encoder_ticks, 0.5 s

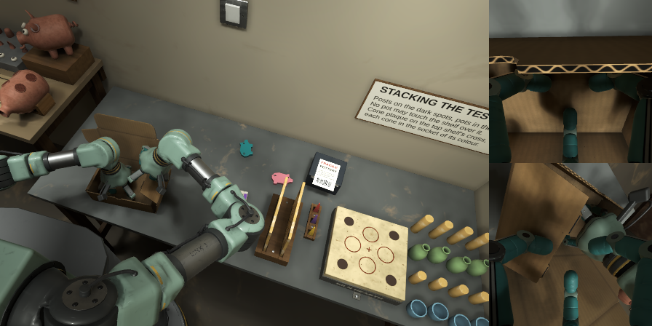R joints 56 32 -69 98 104 -78 -16, 473 -26 143, -3 57 -82, -5 82 57, 45, tips 0 -31 133, 26 15 133, -26 16 133. L joints 44 18 -68 86 82 -110 38, 458 68 3, 0 -1 -100, -54 84 -1, 47, tips 0 31 133, 27 -17 133, -27 -16 133. Torso joints 438. Base. Camera 34 -431 1034, 54 10 -84, 26 -96 6
2684,2412,1260,3160,3233,1166,1871,45,0,-31,133,26,15,133,-26,16,133,2552,2248,1273,3031,2986,797,2480,47,0,31,133,27,-17,133,-27,-16,133,438,0,0,2048

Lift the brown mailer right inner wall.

2761,2440,1254,3223,3290,1135,1984,70,0,-46,146,40,23,146,-40,23,146,2539,2245,1271,3011,2964,816,2459,50,0,32,136,28,-14,136,-30,-20,136,437,0,0,2048
